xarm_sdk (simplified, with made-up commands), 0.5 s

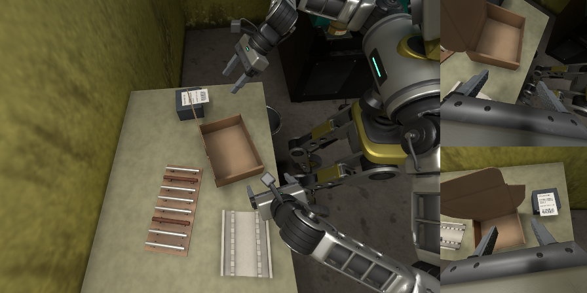R 510 10 270, 60 23 -76, 36 -93 0, 70. L 383 300 161, 17 -66 -74, -93 -36 11, 102. Base. Camera 462 485 723, 11 -47 -88, -99 -10 -7
right.set_servo_cartesian([510.0, 9.7, 269.8, 179.7, -40.2, 21.1])
right.set_gripper_position(541)
left.set_servo_cartesian([382.5, 299.6, 160.8, 171.6, -41.9, -62.9])
left.set_gripper_position(788)
base.move(0.0, 0.0, 0.0)

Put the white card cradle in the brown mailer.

right.set_servo_cartesian([531.4, 7.3, 171.7, 179.7, -28.6, 22.8])
right.set_gripper_position(348)
left.set_servo_cartesian([419.3, 410.8, 133.1, 178.7, -27.1, -79.9])
base.move(-0.2, 0.0, 0.0)
